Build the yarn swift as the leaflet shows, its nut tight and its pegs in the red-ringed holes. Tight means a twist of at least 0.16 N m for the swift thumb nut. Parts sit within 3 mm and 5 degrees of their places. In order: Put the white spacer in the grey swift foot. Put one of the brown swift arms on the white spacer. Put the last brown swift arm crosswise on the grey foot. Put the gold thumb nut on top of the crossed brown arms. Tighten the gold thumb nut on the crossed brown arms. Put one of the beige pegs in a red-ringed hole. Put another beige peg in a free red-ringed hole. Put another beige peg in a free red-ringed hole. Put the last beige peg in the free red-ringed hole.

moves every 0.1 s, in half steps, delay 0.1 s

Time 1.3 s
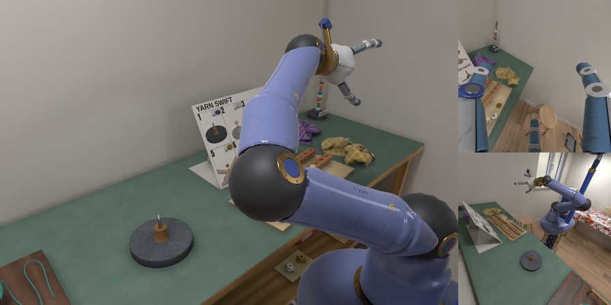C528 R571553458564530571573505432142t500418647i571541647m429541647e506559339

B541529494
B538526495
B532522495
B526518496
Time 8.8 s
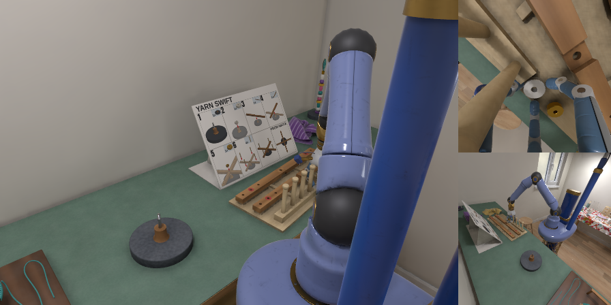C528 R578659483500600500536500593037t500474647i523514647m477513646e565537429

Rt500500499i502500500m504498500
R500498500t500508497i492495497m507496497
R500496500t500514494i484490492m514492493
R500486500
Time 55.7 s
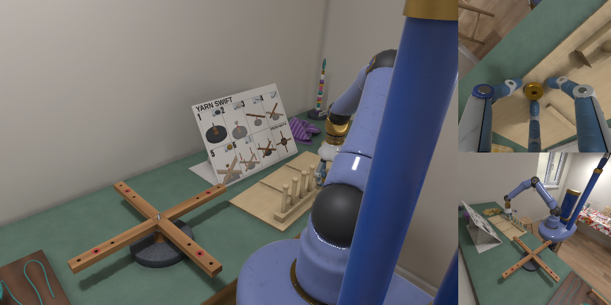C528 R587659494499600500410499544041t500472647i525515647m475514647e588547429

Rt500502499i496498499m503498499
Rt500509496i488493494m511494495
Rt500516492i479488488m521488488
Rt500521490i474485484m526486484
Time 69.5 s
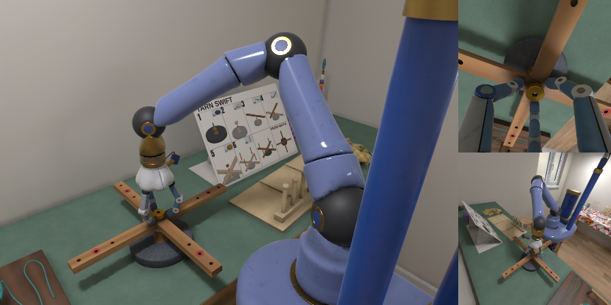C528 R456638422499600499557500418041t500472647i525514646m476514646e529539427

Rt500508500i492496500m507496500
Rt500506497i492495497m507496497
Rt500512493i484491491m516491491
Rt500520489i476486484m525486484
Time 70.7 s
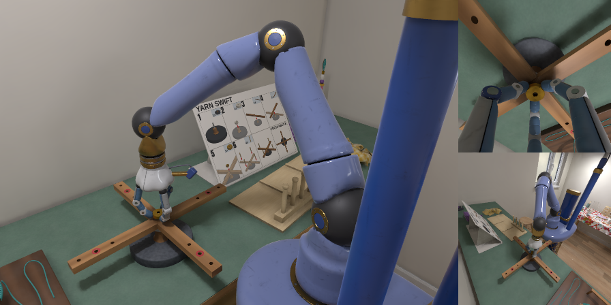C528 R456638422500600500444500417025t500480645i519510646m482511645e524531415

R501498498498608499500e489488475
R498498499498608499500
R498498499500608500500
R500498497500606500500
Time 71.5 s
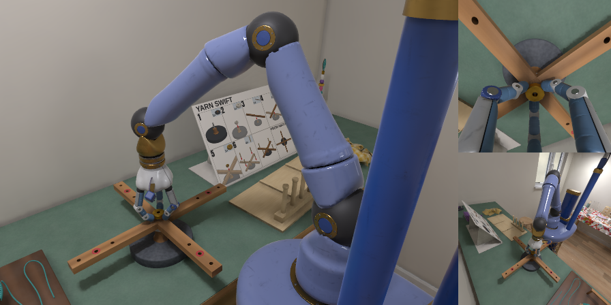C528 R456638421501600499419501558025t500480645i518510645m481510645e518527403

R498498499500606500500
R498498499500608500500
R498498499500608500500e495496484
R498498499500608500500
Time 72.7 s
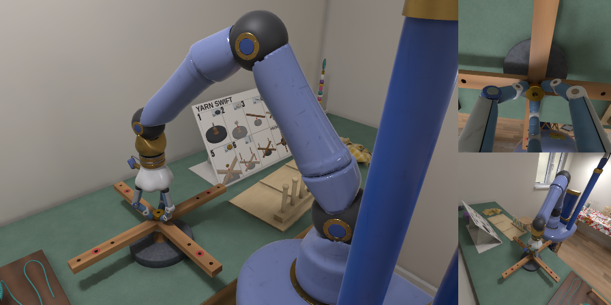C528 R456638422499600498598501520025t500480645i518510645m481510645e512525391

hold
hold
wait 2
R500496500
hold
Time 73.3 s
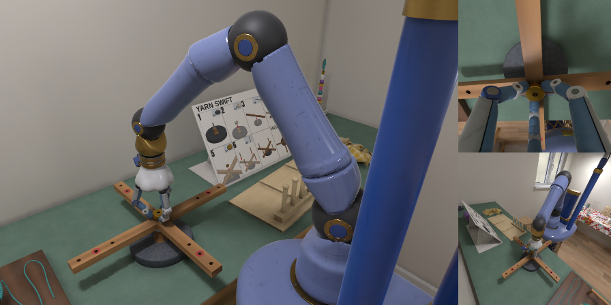C528 R456638422500600498599501515025t500480645i518510646m481510645e512525390

hold
Rt500509496i487494494m513493494
R500496500500496500500t500499500i499500500m501500500
R500496500500492500500i501500500m499500500
R500496500500486500500t500499500i501500500m499500500
R500498500500468500500t500498499i501500499m499501499
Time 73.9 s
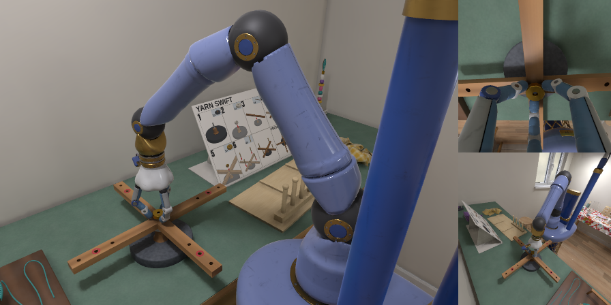C528 R456637422500600498598501521030t500478646i520512646m479511646e512525390

R500498500500448500500i502501499m499501499
R501498498502422501500t500494500i505503500m496503500
R501498498502400501500t500494501m496503500
R501498498500392500500m497502501
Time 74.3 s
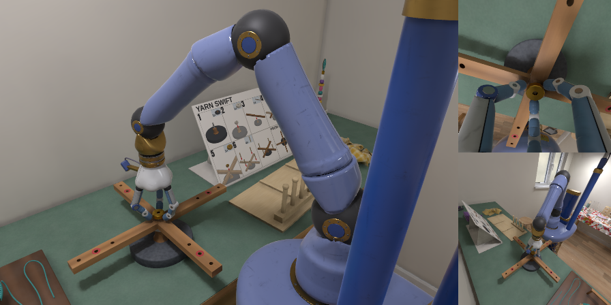C528 R456637421500600499573501569038t500473646i524514646m476513646e514525393

R500498500500390500500e513502527
R500498500500390500500
R502498501500390500500m500501500
R500500500499390502500
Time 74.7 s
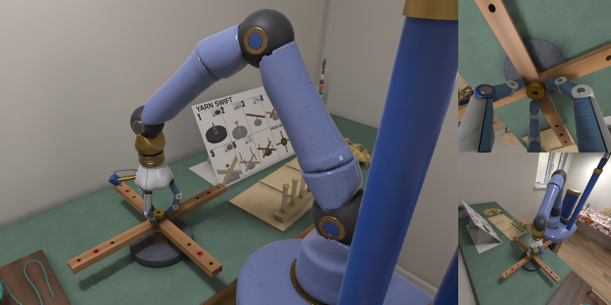C528 R456637421501600499500501600042t500471646i525515646m475514647e516525398

R500500500499390502500
R502500501502390501500
R502500501502390501500
R502500501500392500500
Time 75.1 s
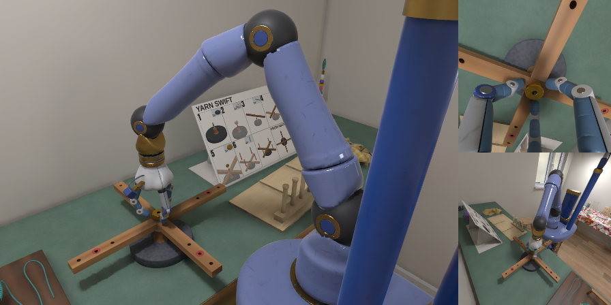C528 R456637421500600499427501568042t500471646i525515646m475515646e519526402

R502500501500392500500e513508529
R500500500500390500500
R500498500502390501500
R500498500502390501500
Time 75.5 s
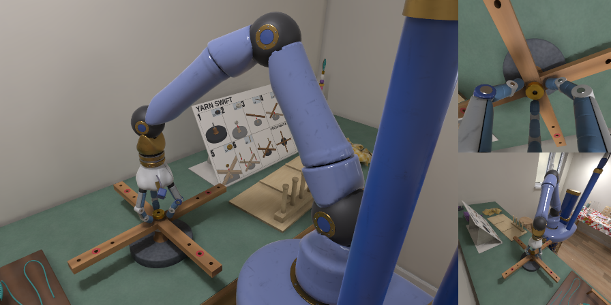C528 R456637421500600500400500494042t500471646i525515646m475515646e521528408

R502500501500390500500
R500500503500390500500
R499500502502390501500e516516536
R500502500502390501500
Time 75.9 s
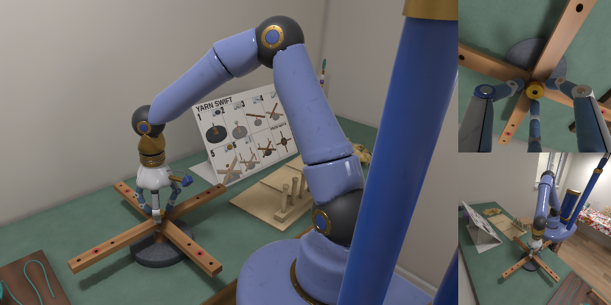C528 R456637422499600500436500423042t500471646i525515646m475515646e524530414

R502502501500392500500
R500502500500390500500
R500502500502390501500
R500502500502390501500
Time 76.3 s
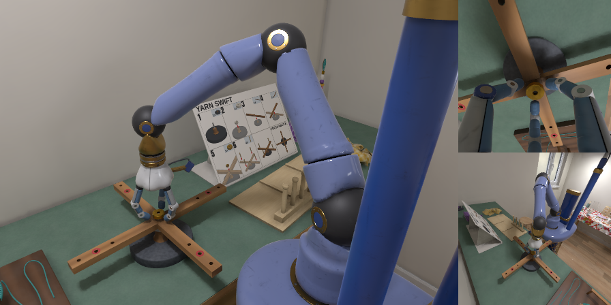C528 R456637422499600499512500401042t500471646i525515646m475515646e527534422

R500502500500398500500
R500502500500436500500
R500500500500476500500
hold
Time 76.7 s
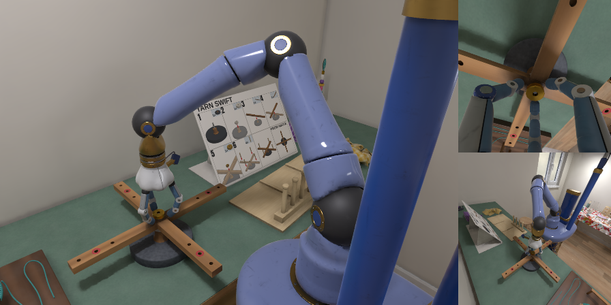C528 R456637422499600499558500419042t500471646i525515646m475515646e529538426

hold
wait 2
Rt500504500i496498500m504497500
R500500500t500510500i491495500m509494500
R500502500t500511500i491495500m510494500
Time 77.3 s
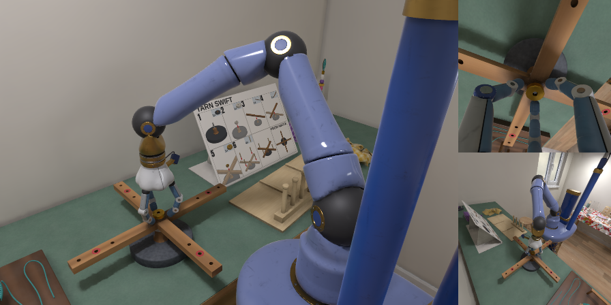C528 R456637422499600499558499418038t500473646i524514646m476514646e529538426

Rt500502500i496498499m504498499
R500500500t500507496i489494494m512493493
Rt500515492i480488488m521488487
Rt500519490i476486485m525486484
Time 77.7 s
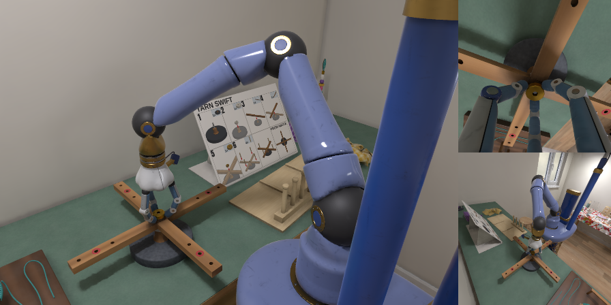C528 R456638422500600499558499418027t500479646i519511646m481511646e528538426

hold
R500498500500524500500t500511495i483491491m518491491
R500498500500566500500i484491491m517491491e496486482
R500498500500596500500
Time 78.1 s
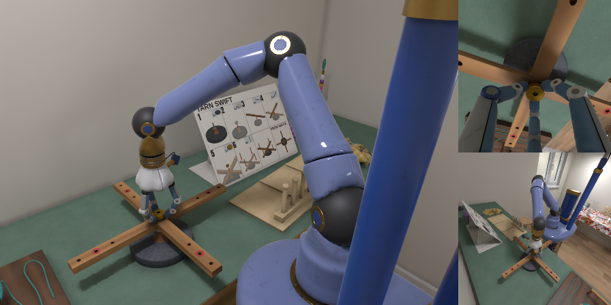C528 R456638422499600499546499411026t500480645i519510645m482511646e528537424

R502498501500606500500t500512494i482491490m517489490
R502498501498608499500t500514493i479490488m519488488
R501498498498606499500t500516492i476489487m522486487
R501498498500606500500i475488486m523486486
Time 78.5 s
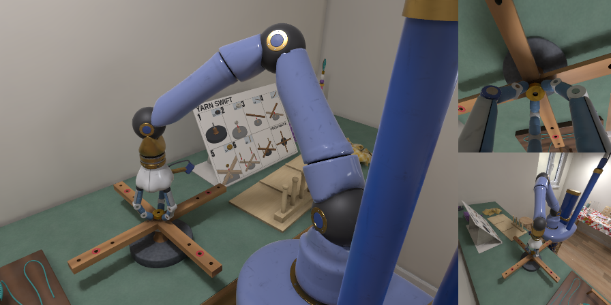C528 R456638422500600499471499404026t500480645i519510645m482511645e525532417

R501498498500608500500t500517492
R500498500498608499500
R500498500498608499500
R500498500500606500500
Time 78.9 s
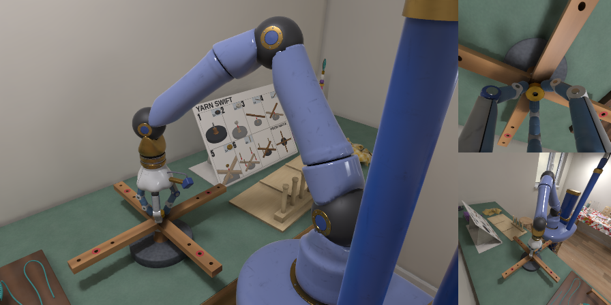C528 R456638422500600499411500454025t500480645i519510645m482510645e522529410

R498498499500608500500e489492477
R498498499498608499500
R498498499498608499500
R498498499500606500500
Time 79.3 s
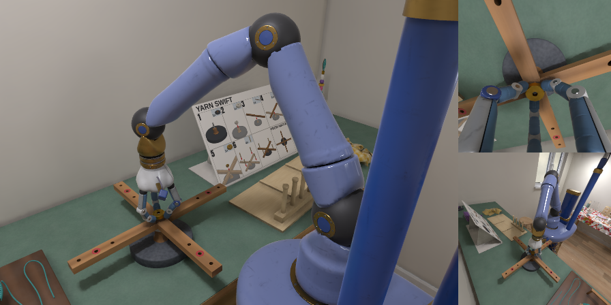C528 R456638421501600499405501532025t500480645i519509645m482510645e519527405

R498498499500606500500t500517491i476490486
R498498499500608500500
R498498499500608500500
R498498499500608500500
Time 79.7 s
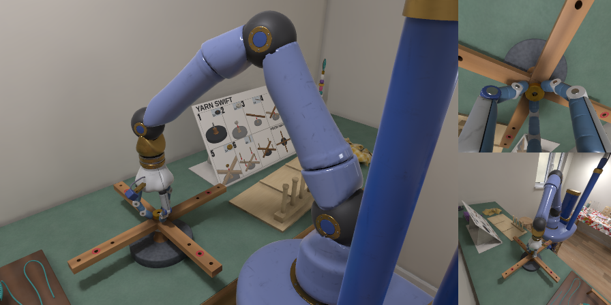C528 R456638421500600499456501590025t500480645i518510645m481510645e517526400

R500498500498608499500
R499498502498608499500
R499498502500606500500
R500498500500606500500
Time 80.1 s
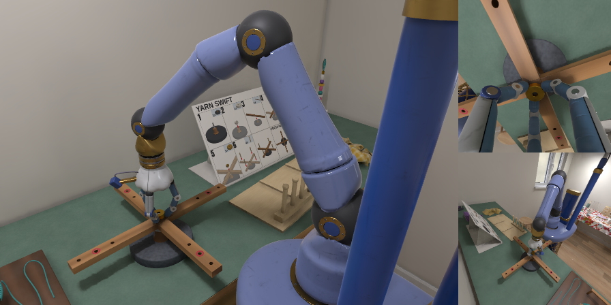C528 R456638421500600498534502594025t500480645i518510645m481510645e514526395

R500498500500608500500
R500498500500608500500e493498485
R500498500500608500500
R500498500498584499500
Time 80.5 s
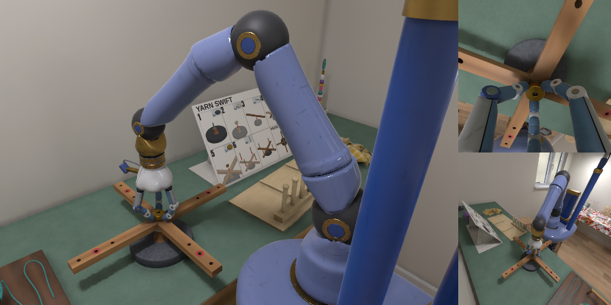C528 R456638422499600499591501542025t500480645i518510645m481510645e512525391

R500498500500542500500i476488486m524488486
hold
R500498500500500500500t500511495i482492491m517492491
Ri483493491m517492492
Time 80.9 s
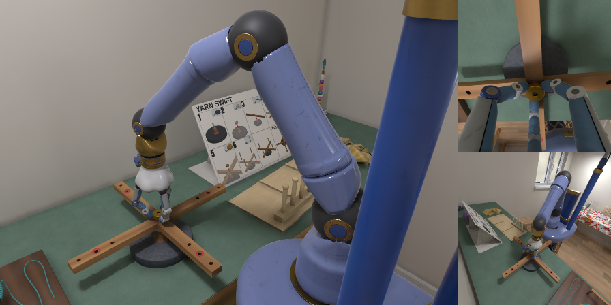C528 R456638422499600499599501515025t500480645i518510645m481510645e512525390

hold
Rt500505497i491496496m509496496
R500500500500498500500t500500499i500499500m500499500
R500500500500494500500t500499500i501500500m499500500
R500498500500490500500t500499500m499500500
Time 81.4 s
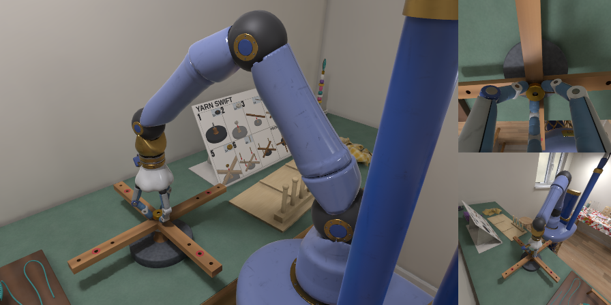C528 R456638422500600499599501516028t500479645i519511646m480511646e512525390

R500498500500478500500t500498500i501501500m499501500
R500498500500460500500t500497500i502501500m499501500
R500498500500434500500t500495501i505503500m496503500
R500498500502410501500t500495501
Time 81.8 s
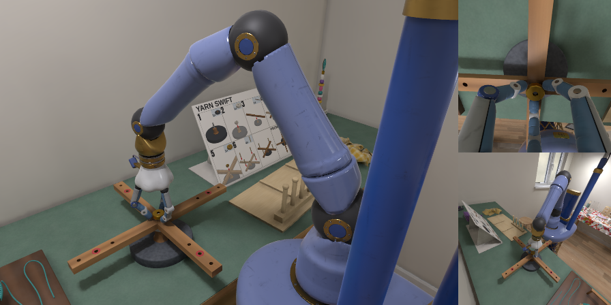C528 R456638422500600498592501538033t500476645i521512646m478512646e513525392

R500498500502396501500t500496501
R501498498500390500500
R501498498500390500500t500498500
R502500501499390502500t500499500m500501500
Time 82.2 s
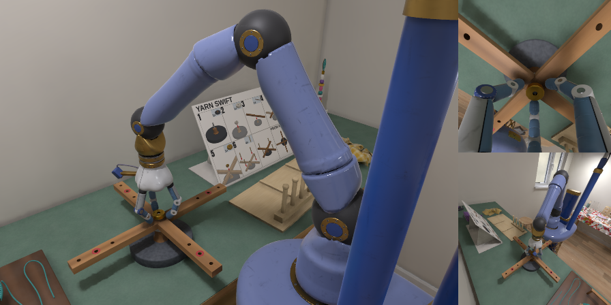C528 R456637421500600499540501592042t500472646i525515646m475514646e515525396

R502500501500390500500
R500500500500390500500
R500498500502390501500e514504528
R500498500502390501500
